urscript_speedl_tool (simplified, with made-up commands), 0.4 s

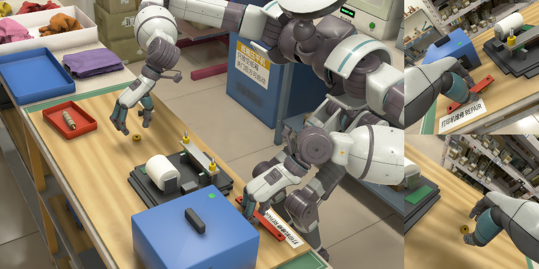R -186 895 1319, 0 100 1, -86 1 -51, 50, tips 22 23 154, 30 93 155, 6 93 154. L 177 927 964, -6 99 10, 86 0 51, 15, tips 24 -39 156, 30 -76 156, 4 -72 154. Base. Camera 1815, 2 57 82, 100 -3 0

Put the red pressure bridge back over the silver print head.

right: speedl(in_tool([0.000, 0.000, 0.000, 0.00, 0.00, 0.00]), a=5)
right: rq_move(148)
right: set_thumb([0.000, 0.000, 0.000])
right: set_index([0.000, 0.000, 0.000])
right: set_middle([0.000, 0.000, 0.000])
left: speedl(in_tool([0.007, 0.001, -0.037, 0.00, -0.01, 0.01]), a=5)
left: rq_move(254)
left: set_thumb([0.000, 0.000, 0.000])
left: set_index([0.000, 0.000, 0.000])
left: set_middle([0.000, 0.000, 0.000])
set_base([0.000, 0.000, 0.000])
